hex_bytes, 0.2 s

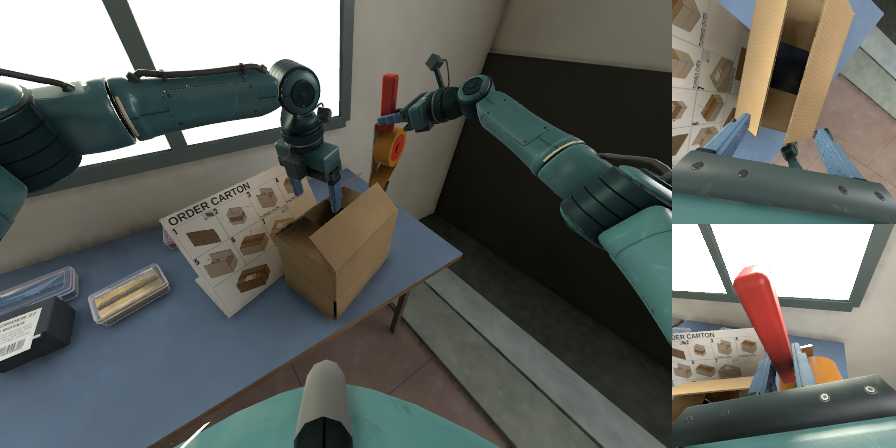R 127 202 644, -71 37 59, 59 -14 80, 22. L -41 286 413, 10 99 12, 81 -1 -59, 90. Base. Head -2 41. Camera 617, 0 66 75, 100 0 0

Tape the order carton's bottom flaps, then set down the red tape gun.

800800800800800800FFF7F07ED9117FE7FF80E2E9800800800800800
